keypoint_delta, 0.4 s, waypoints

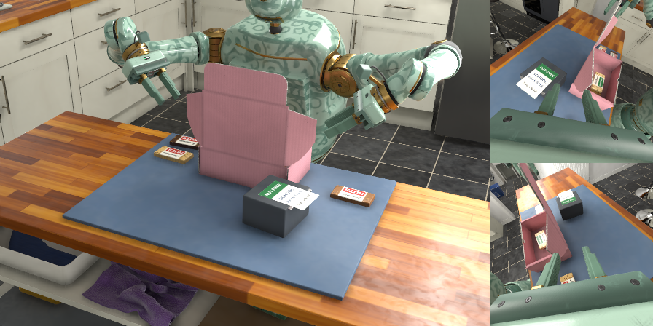R -186 562 1409, 60 61 -51, -65 0 -76, 42. L 202 562 1233, -79 60 12, 13 -2 99, 42. Base. Camera 774, 1 47 88, 100 -1 0

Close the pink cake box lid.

R473501469514491522529490511 L494501458509492526491490530 B500500500
